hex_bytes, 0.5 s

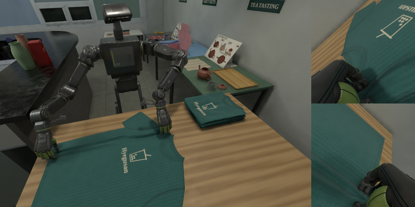R -560 672 419, 0 100 0, 25 0 -97, 23, tips 15 25 124, 21 62 125, 4 63 125, -12 59 122, -28 59 109. L 19 671 569, 1 100 -1, -25 1 97, 23, tips 15 -26 125, 21 -64 126, 4 -63 125, -12 -60 122, -28 -60 109. Base. Camera 1488, -2 63 78, 100 3 0

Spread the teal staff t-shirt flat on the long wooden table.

800800800800800800F707FE85D80680179B8078007A28027FF78E7FC8027A0802800800800800800800FFF8037977FE80185E8028008648007FF8797FD7FD869801800800800
